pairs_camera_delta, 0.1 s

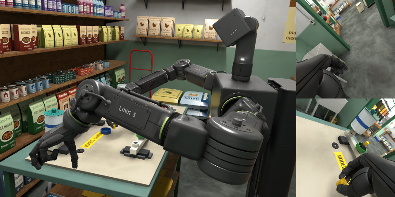R -172 136 1303, -6 96 28, -93 5 -36, 9, tips 13 28 104, 20 49 105, 5 50 105, -8 33 51, -17 33 46. L -219 157 620, -5 96 28, 100 4 6, 69, tips 13 2 105, 20 -80 105, 5 -80 105, -8 -33 55, -18 -33 50. Base. Camera 598, 5 -96 -28

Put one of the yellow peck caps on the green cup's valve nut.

R: position x=+61 y=-13 z=-26 rotation rx=+0.1 ry=-7.0 rz=-2.8 grip=-9 thumb thumb_x=+1 thumb_y=+11 thumb_z=-3 index index_x=-1 index_y=-4 index_z=-1 middle middle_x=+0 middle_y=-6 middle_z=-3 ring ring_x=+0 ring_y=+0 ring_z=-1 little little_x=+0 little_y=+0 little_z=-2 | L: position x=+0 y=+0 z=+0 grip=-1 thumb thumb_x=+0 thumb_y=-1 thumb_z=+0 index index_x=+0 index_y=+0 index_z=+0 middle middle_x=+0 middle_y=+0 middle_z=+0 ring ring_x=+0 ring_y=-1 ring_z=-1 little little_x=+0 little_y=+0 little_z=+0 | base forward=+0 left=+0 turn_left=+0.0
